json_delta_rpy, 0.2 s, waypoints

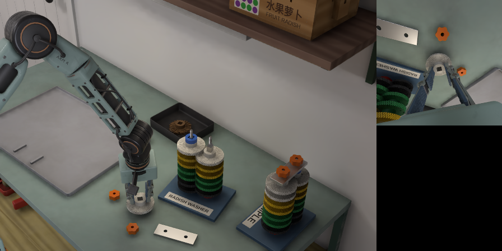R 513 -64 55, 16 22 -96, -83 56 -1, 32. Base. Camera -165 -939 1116, 57 57 -59, 71 -70 0

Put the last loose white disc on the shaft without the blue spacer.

{"arm": {"position": {"x": 0.0, "y": 0.0, "z": 46.0}, "rotation": {"roll": 0.0, "pitch": 0.0, "yaw": -4.5}, "grip": 0.00}, "base": {"forward": -0.3, "left": -0.2, "turn_left": 0.0}}
